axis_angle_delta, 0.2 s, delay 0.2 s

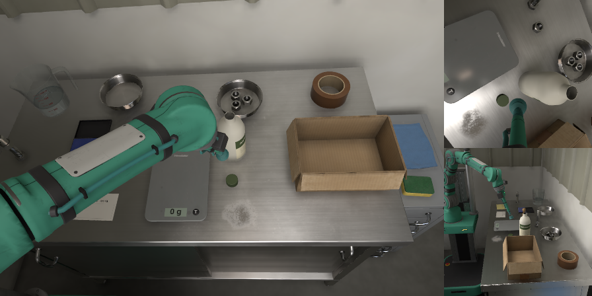R 434 499 139, 11 33 -94, 31 88 35, 40. Camera 499 89 829, -8 53 -85, 100 2 -8

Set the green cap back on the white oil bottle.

position: -0.1 -1.5 -2.1; rotation: -0.73 -0.10 0.67 19.0
